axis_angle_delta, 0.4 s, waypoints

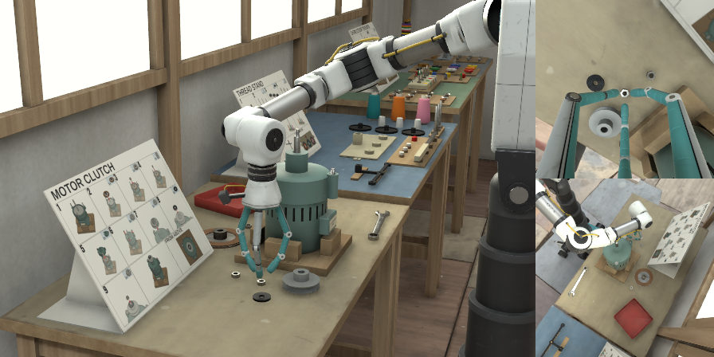R 503 -2 36, 0 1 -100, 13 -99 0, 25, tips 0 -19 200, 16 10 199, -17 10 199. Base. Camera 59 1417 696, 28 -91 -29, -96 -29 1

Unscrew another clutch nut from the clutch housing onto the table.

position: 0.0 -0.5 9.3; rotation: -0.01 0.02 -1.00 19.7; gripper: 2.6; thumb: 0.0 0.0 0.0; index: 0.0 0.0 0.0; middle: 0.0 0.0 0.0
base: 0.0 0.0 0.0
